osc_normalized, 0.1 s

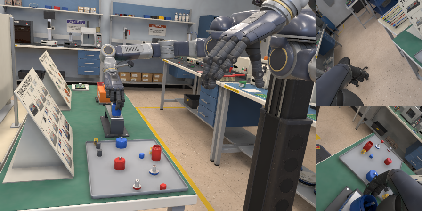R 477 -318 981, 0 0 -100, -17 98 0, 33, tips 15 22 124, 24 70 125, 6 70 125, -10 43 56, -22 42 50. L 361 380 1226, 0 0 -100, -100 0 0, 96, tips 15 12 123, 21 -106 124, 4 -106 125, -13 -107 122, -28 -104 102. Base. Camera 664 867 1314, -29 -92 -26, -96 28 8

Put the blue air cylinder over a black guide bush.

[-0.003, 0.002, -0.001, 0.000, 0.001, -0.138, 0.62, 0.000, 0.000, 0.000, 0.000, 0.000, 0.000, 0.000, 0.000, 0.000, 0.000, 0.000, 0.000, 0.000, 0.000, 0.000, 0.000, 0.000, 0.000, 0.000, 0.000, 0.000, -1.00, 0.000, 0.000, 0.000, 0.000, 0.000, 0.000, 0.000, 0.000, 0.000, 0.000, 0.000, 0.000, 0.000, 0.000, 0.000, 0.000, 0.000, 0.000]
